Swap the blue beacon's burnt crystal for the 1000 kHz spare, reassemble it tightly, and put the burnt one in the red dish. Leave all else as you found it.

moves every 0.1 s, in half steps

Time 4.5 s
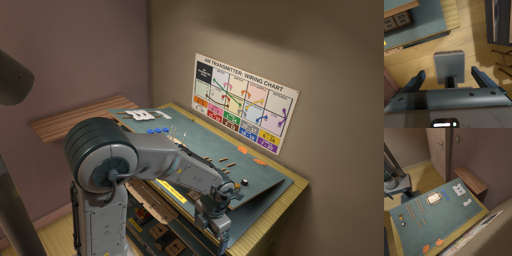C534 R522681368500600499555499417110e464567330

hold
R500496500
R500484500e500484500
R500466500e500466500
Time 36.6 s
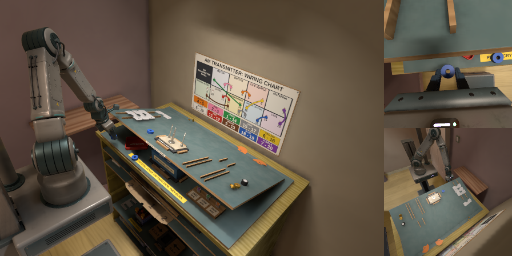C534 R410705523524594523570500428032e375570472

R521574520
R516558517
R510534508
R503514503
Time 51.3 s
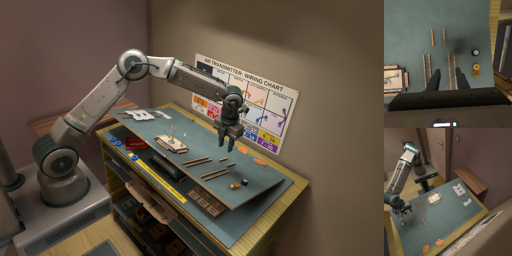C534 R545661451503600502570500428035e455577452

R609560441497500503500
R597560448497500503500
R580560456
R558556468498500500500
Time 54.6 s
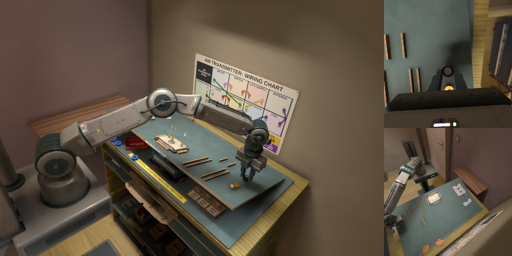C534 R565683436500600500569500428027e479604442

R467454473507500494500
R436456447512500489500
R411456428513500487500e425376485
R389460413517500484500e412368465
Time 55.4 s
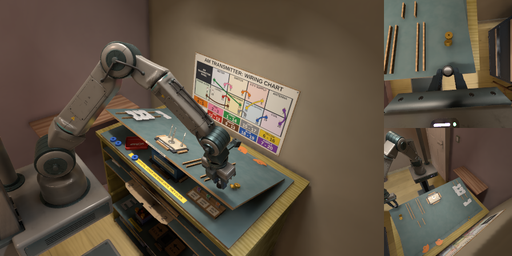C534 R531667409521596519569499428027e450562426

R442494454508500492500
R469532472
R487574489
R499614496
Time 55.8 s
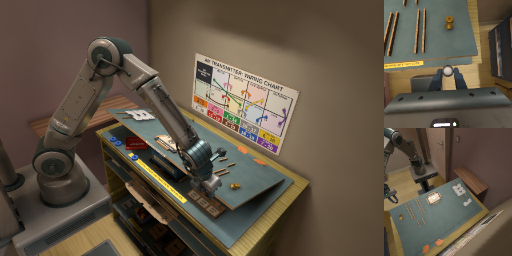C534 R522673402524594522569500428027e449559420

R501634498e580560489
R505630503
R511616512
R519598518
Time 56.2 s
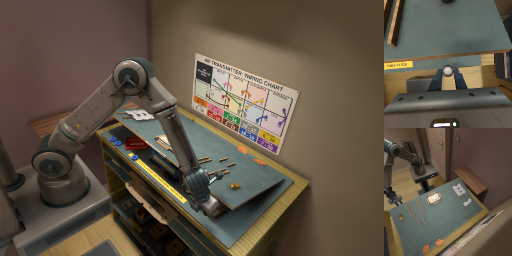C534 R523699403523595522569500428027e464572417

R521586520
R519568518
R516552515
R508528508
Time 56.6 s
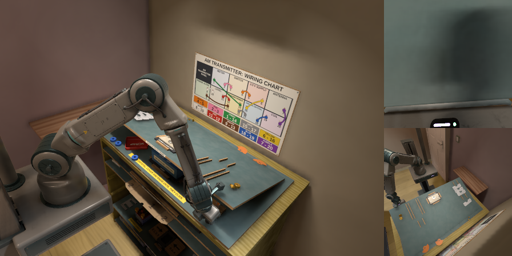C534 R527714407524595522569500428027e473582415

hold
hold
hold
hold
R500502500
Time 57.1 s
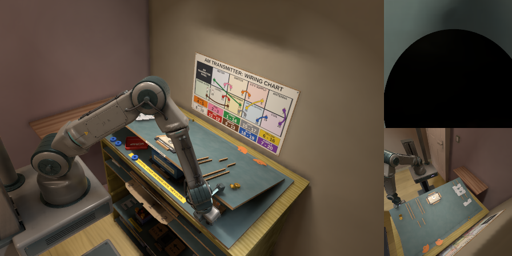C534 R527715407524595522569500428027e474583415

R500506500
R500508500
R502508500
R500506500
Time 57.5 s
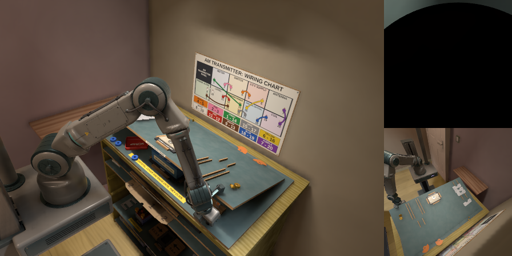C534 R527716407524595523569500428027e474584415

R500500500
hold
hold
hold
hold
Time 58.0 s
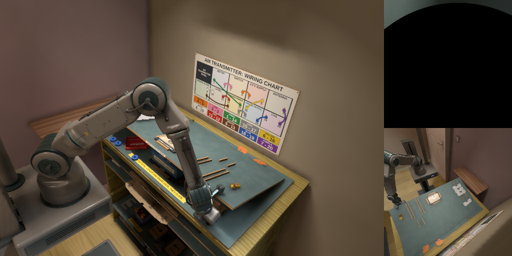C534 R527716407524595522569500428027e474584415

hold
R500500498500500500510
R500500498500500500507
hold
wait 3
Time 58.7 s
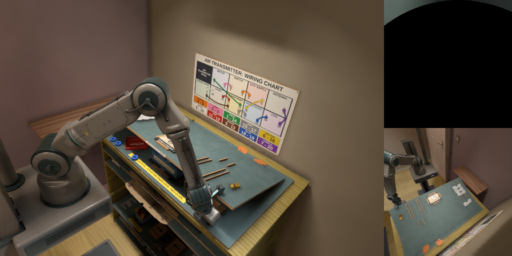C534 R527716407524595522569500428034e474584415

R495478495
R487452489
R482428484
R479416482
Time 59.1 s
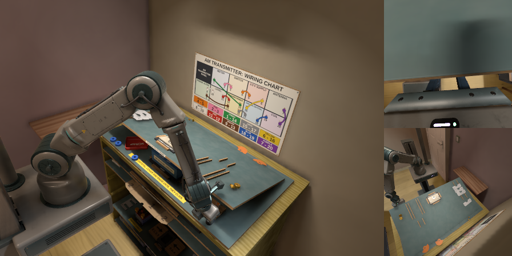C534 R525708405524594522569500428034e470578415

R481406482
R482396486
R490378492e427438523
R498366499e424442524
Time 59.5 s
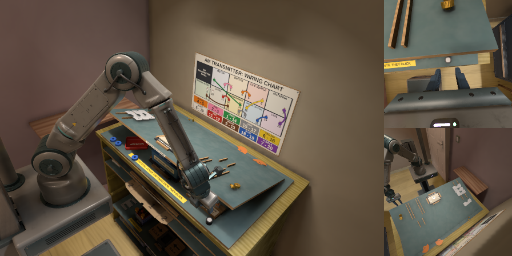C534 R522686402524594522569500428034e456565418

R501378504e430452518
R506404507499498502500
R523450521492498508500
R547490540481500517500
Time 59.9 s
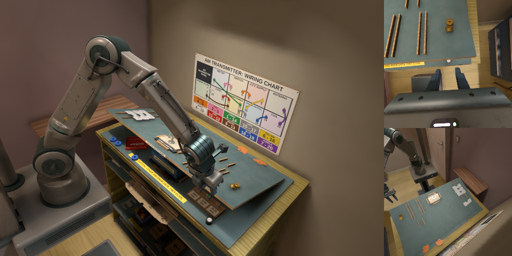C534 R524666403522595520569499428034e446558422

R575518565470500528500
R595526578459498536500e591608614
R593528579457498537500e595630605
R582526571460498532500e586634576
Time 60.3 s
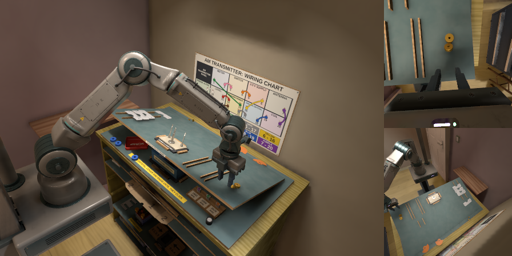C534 R541670418499600495571497429034e462577441

R571522557465500527500e580632543
R563526549473498523500e574630517
R546532537479498517500
R514532507490500509500
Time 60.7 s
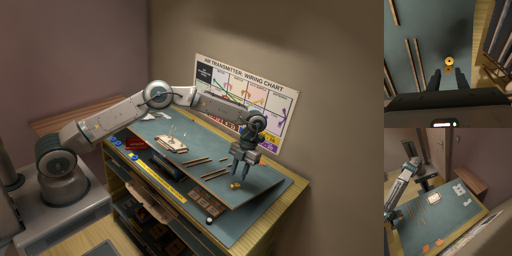C534 R554676428483595474572494431034e477603447

R490526486
R486514485
hold
R502500500
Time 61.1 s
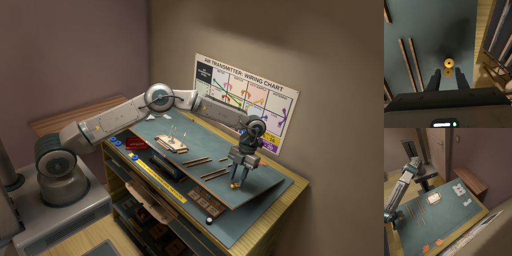C534 R552679426482595473572494431034e477604448

hold
hold
R492510494498498499500
R487518489
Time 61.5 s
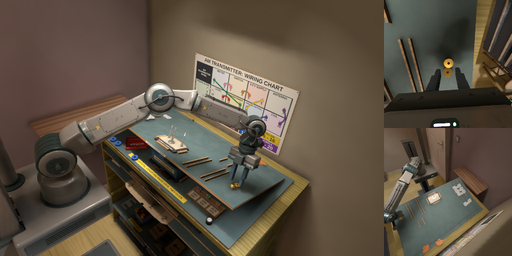C534 R552680425482595473572494431034e477603448

R485518487498498499500
R489514488
R493510489
R495506495500500500488
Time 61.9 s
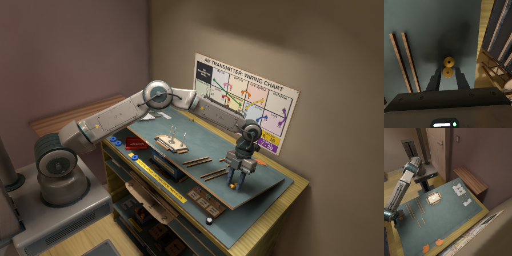C534 R549683423483594472573492432034e475602449

R498502499502500501500
R498500500503500503500
hold
hold
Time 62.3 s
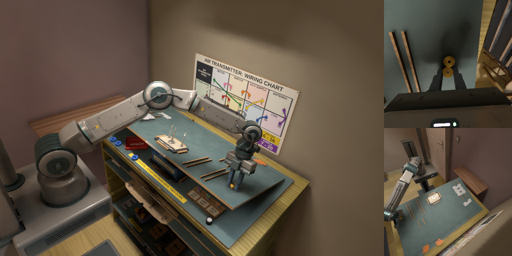C534 R549683423482594473573494432024e476602449

R500500500500502500497
hold
hold
hold
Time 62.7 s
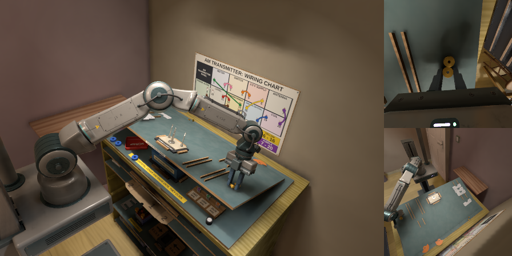C534 R549683423482595473572494431024e476602448

R500492500
R500482502
R508466506
R509454510501500498500
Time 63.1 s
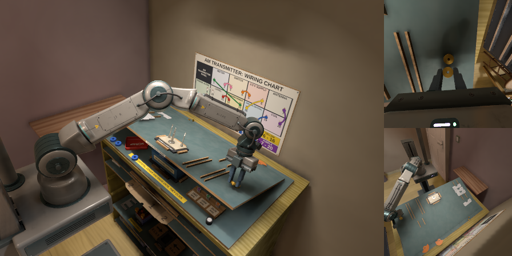C534 R550679424482595473572494431024e475601448

R488454503512500491500
R460462489524500482500
R434470474534502471500
R423476469541502466500e407364456
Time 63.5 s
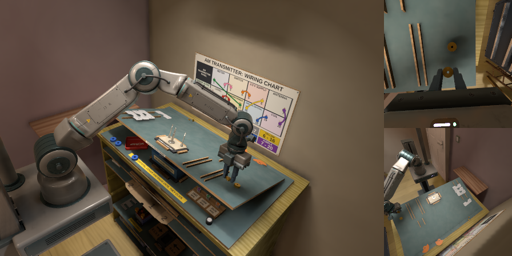C534 R541672421496600491571496430024e466583445

R414478465547502462500e402368426
R402478457553502457500
R396476453555502454500
R410478458545502463500
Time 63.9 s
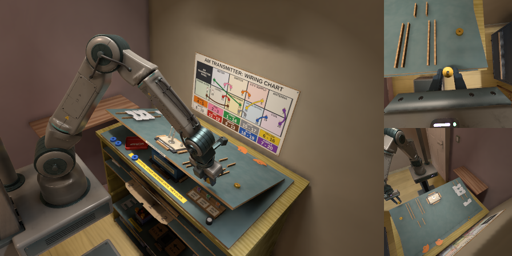C534 R521667413527593527570501428024e445558424

R435494470531500474500
R466536485515498486500
R486578493
R497616497
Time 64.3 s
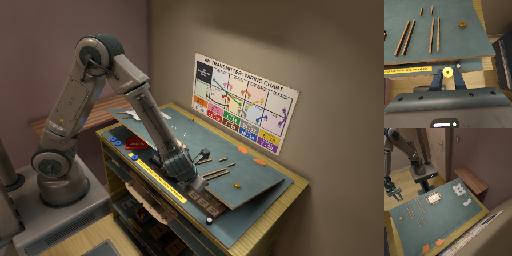C534 R515676410535587536570502429024e443555413

R502634500e601566493
R507630503e600574495
R513614511
R518598516
